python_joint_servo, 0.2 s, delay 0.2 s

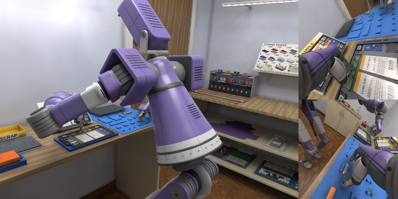R joints 112 75 -115 106 123 -49 -82, 373 -269 816, -3 0 -100, -1 100 0, 28, tips 16 17 106, 16 77 107, 7 43 74, -10 40 66. L joints 66 54 -53 115 58 -58 6, 476 139 843, 0 0 -100, -70 71 0, 0, tips 21 -44 80, 17 -48 125, 7 -43 74, -10 -40 66. Torso joints 413. Base. Camera -536 728 1316, 64 -72 -25, -74 -67 5
right.servo_j([1.954, 1.317, -2.009, 1.849, 2.140, -0.859, -1.428])
right.gripper.move(0.028)
right.move_thumb(0.016, 0.017, 0.106)
right.move_index(0.016, 0.077, 0.107)
right.move_middle(0.007, 0.043, 0.074)
right.move_ring(-0.010, 0.040, 0.066)
left.servo_j([1.151, 0.936, -0.919, 2.007, 1.010, -1.007, 0.105])
left.gripper.move(0.000)
left.move_thumb(0.021, -0.044, 0.080)
left.move_index(0.017, -0.048, 0.125)
left.move_middle(0.007, -0.043, 0.074)
left.move_ring(-0.010, -0.040, 0.066)
torso.move(0.413)
base.move(0.000, 0.000, 0.000)

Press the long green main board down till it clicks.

right.servo_j([1.934, 1.280, -2.048, 1.812, 2.161, -0.814, -1.463])
right.move_middle(0.007, 0.044, 0.074)
right.move_ring(-0.010, 0.040, 0.065)
left.servo_j([1.131, 0.926, -0.928, 1.985, 0.992, -0.981, 0.094])
left.move_thumb(0.022, -0.044, 0.080)
left.move_index(0.017, -0.047, 0.124)
left.move_ring(-0.009, -0.041, 0.066)
